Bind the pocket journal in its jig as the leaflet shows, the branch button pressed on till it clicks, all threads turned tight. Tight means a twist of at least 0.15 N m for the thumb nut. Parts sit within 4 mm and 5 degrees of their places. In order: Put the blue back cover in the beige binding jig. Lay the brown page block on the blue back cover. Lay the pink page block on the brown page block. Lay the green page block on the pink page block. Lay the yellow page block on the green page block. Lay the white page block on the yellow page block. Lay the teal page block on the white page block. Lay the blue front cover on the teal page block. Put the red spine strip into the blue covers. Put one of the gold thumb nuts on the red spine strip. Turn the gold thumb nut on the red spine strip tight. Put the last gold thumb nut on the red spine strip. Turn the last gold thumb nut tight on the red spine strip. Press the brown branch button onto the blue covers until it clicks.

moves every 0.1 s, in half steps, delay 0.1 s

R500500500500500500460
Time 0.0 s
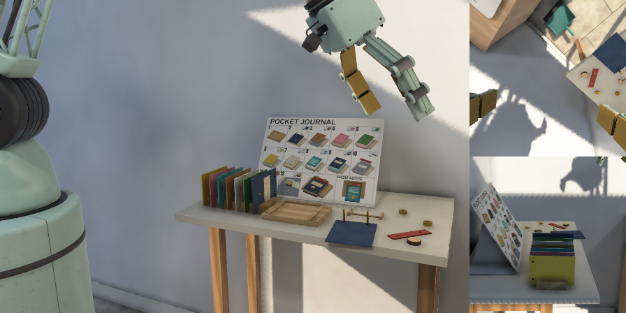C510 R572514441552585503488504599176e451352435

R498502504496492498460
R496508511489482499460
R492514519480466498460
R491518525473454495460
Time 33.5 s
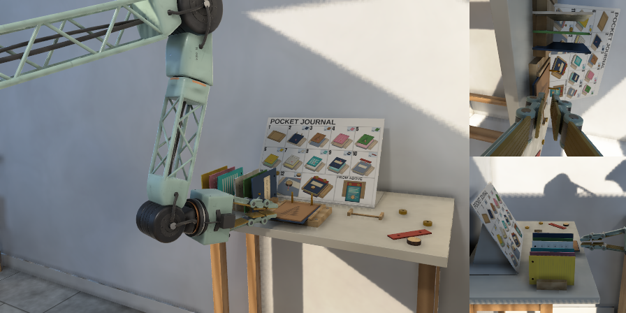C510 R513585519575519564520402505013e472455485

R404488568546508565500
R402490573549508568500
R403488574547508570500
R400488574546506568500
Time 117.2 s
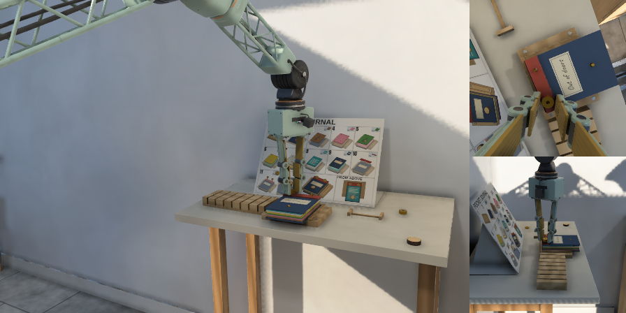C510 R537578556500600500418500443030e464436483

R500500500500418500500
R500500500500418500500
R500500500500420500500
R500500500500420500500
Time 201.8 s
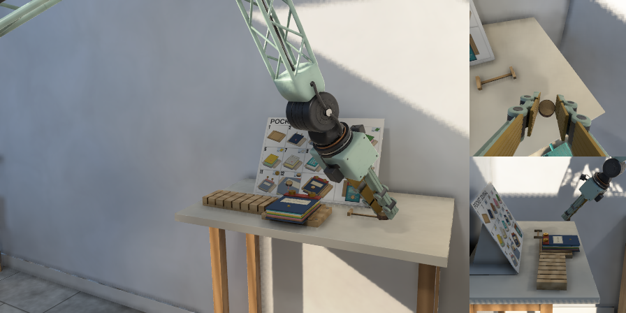C510 R583577496558576531548499412031e481414440

R392486567500486503500
R392486567501486504500
R391486568501486504500
R388486571500486503500
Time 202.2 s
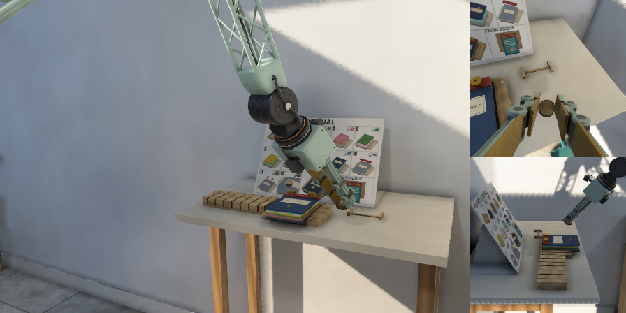C510 R561574509554576536556499417031e470406448

R385486571500484503500
R392488567500484503500
R406496559501486504500
R431502545502490503500
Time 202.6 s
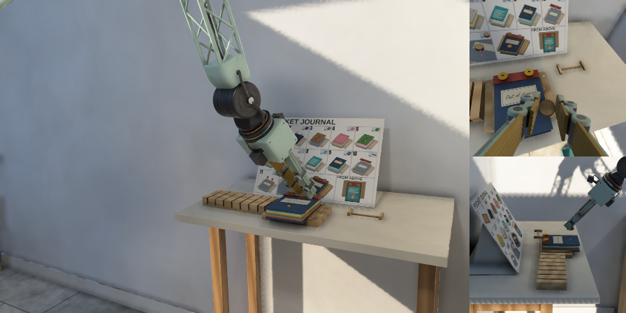C510 R538571523551576540563499423031e458400457

R461508525
R486508511501496502500
R497508502
hold
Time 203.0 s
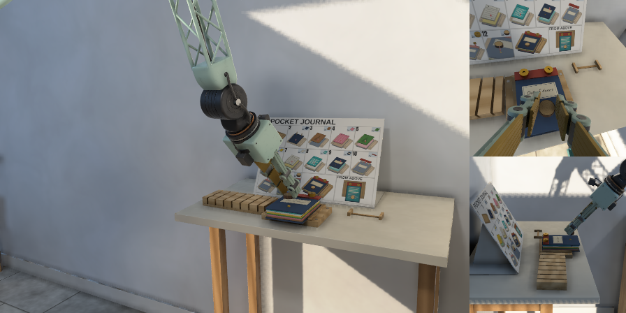C510 R531572528549576542566500425031e453399461

hold
hold
R501510502
R501522502
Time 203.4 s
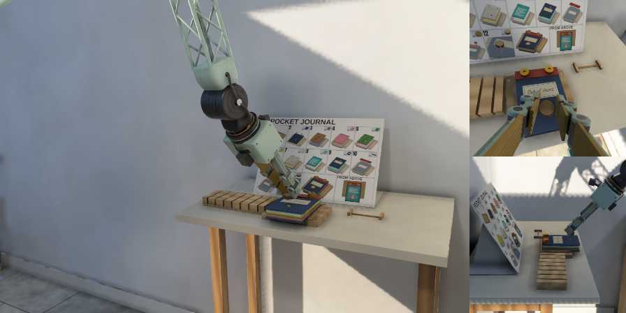C510 R530572528548576543566500425031e454399461

R501528502
R500524503
R500518503
R500514500
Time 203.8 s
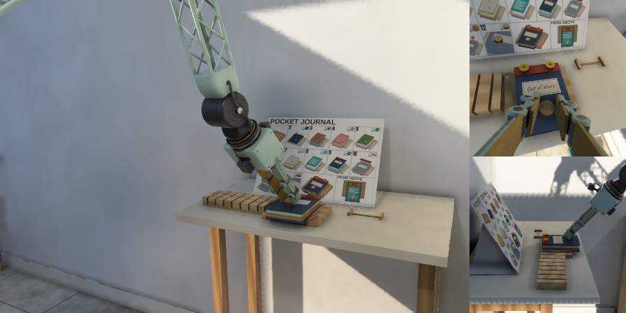C510 R531577528548576543566500425031e456403463

R499510498
R500510500
hold
hold
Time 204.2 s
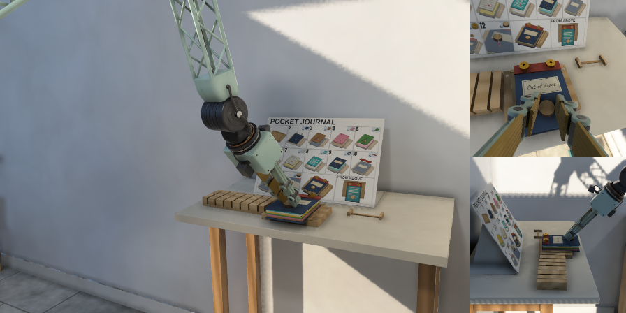C510 R530579528549576543566500425031e457404463

R501504502498500501517
R501500502
hold
R500496500
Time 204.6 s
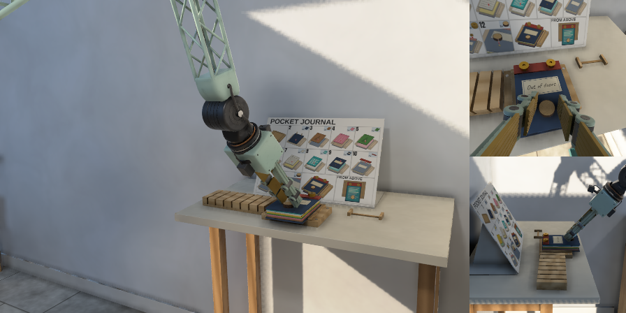C510 R531579528548577543566500425046e457404463

R500488500
R499476498
R495454494
R489434489500500500532
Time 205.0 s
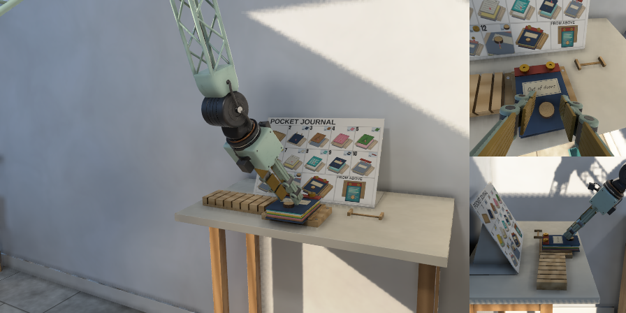C510 R530574528548576543566500425048e454400461

R481412482
R474400477
R473398475
R474412477
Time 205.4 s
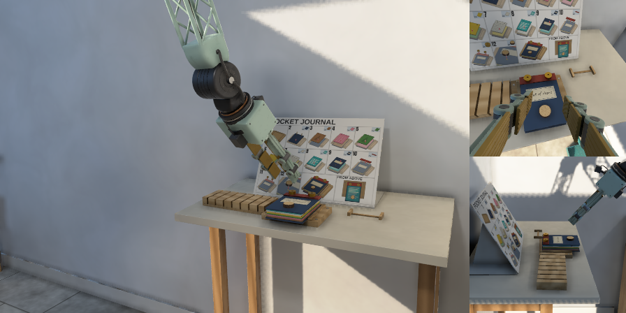C510 R526556524549576543566500425068e447389454

R482436484
R486456488
R493478495
hold
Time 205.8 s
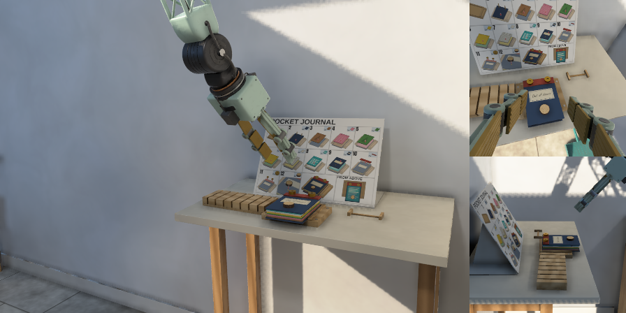C510 R522544521548576543566500425080e438377446

hold
hold
hold
hold
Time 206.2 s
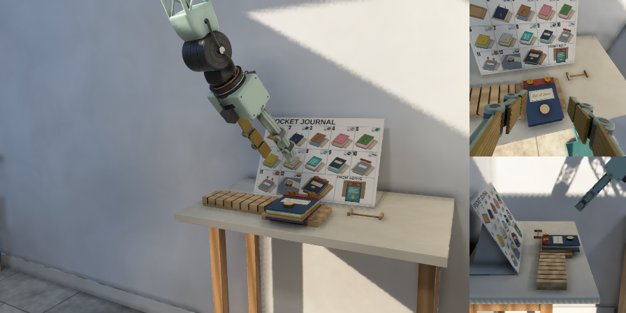C510 R522544521548577543566500425080e437377446

hold
hold
hold
hold
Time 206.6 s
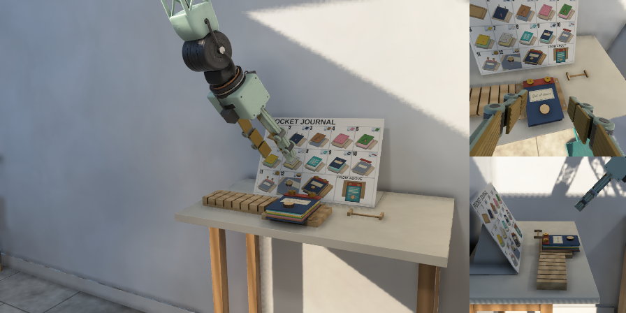C510 R522544521548577543566500425080e437377446

hold
hold
hold
hold
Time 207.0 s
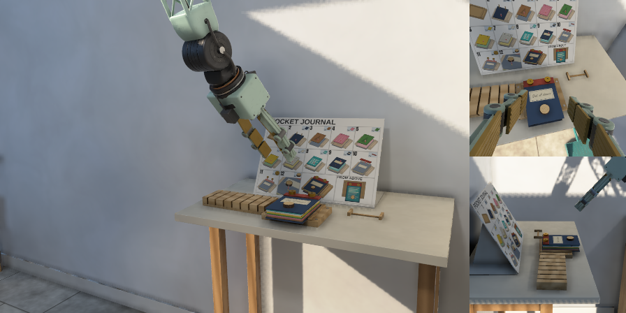C510 R522544521548577543566500425080e437377446

done
